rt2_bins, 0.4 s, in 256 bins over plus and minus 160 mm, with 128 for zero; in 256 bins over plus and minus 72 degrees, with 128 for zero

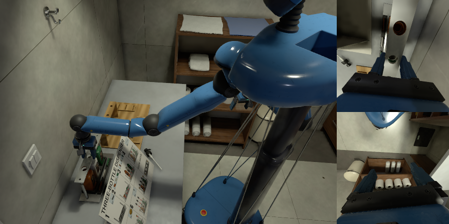R 251 -230 959, 24 -2 -97, 45 89 9, 94. L 455 691 1003, 0 0 -100, 70 72 0, 42. Base. Camera -352 888 1979, 56 -49 -67, -64 -77 2

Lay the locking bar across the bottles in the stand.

0 128 128 128 128 128 128 0 128 128 126 128 128 128 176 128 128 128
